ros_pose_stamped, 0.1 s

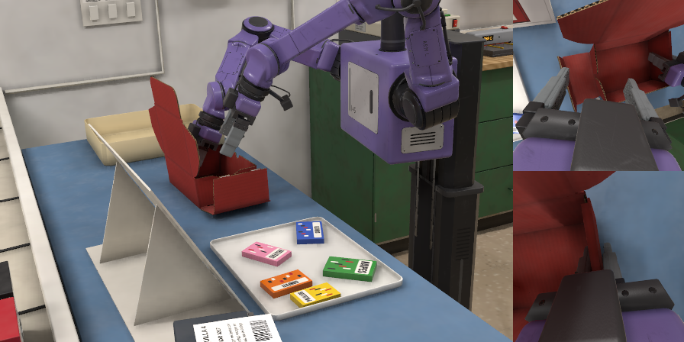R 566 -106 906, 47 8 -88, 23 -97 4, 18. L 503 126 1045, 44 -22 -87, -18 -97 16, 92. Base. Camera 748 1532 1481, -20 -92 -34, -97 23 -5
right_pose: {position: {x: 0.5661, y: -0.1062, z: 0.9062}, orientation: {x: -0.962, y: -0.119, z: -0.247, w: 0.010}}
right_gripper: {position: 0.0182}
left_pose: {position: {x: 0.5031, y: 0.1265, z: 1.0453}, orientation: {x: 0.965, y: -0.067, z: 0.233, w: 0.100}}
left_gripper: {position: 0.0920}
base: {forward: 0.0000, left: 0.0000, turn_left: 0.000}

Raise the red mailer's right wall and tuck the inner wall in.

right_pose: {position: {x: 0.5683, y: -0.1063, z: 0.8925}, orientation: {x: -0.958, y: -0.118, z: -0.260, w: 0.007}}
right_gripper: {position: 0.0292}
left_pose: {position: {x: 0.5082, y: 0.1404, z: 1.0429}, orientation: {x: 0.956, y: 0.072, z: 0.259, w: 0.115}}
base: {forward: -0.0001, left: 0.0000, turn_left: 0.000}
